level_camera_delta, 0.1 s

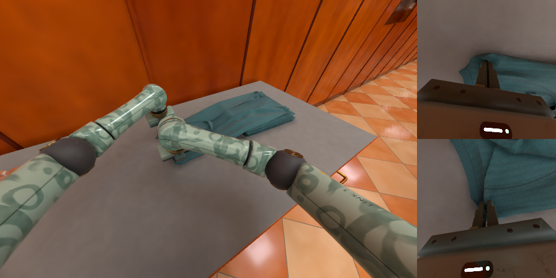R -124 441 343, -15 92 35, 88 -3 47, 5. L -211 441 507, -9 96 26, 87 -5 49, 2. Base. Head 0 45. Camera 1219, 0 71 71, 100 0 0

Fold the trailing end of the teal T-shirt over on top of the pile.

R499504499499500500502 L498503500499500501498
